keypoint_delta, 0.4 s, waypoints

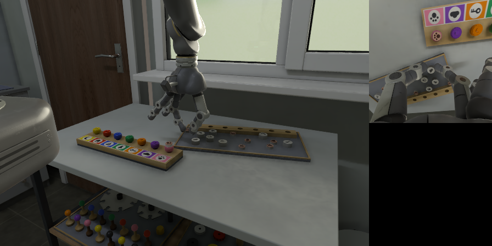R 3 266 691, -1 100 -1, -77 0 64, 16, tips 0 -20 176, 30 125 157, 0 19 178, -30 122 159. Base. Camera 351, -1 35 94, 100 2 0

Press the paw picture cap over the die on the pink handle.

R570529559504500498497500503t500500500i500499501m500500500r500503497 B500500500
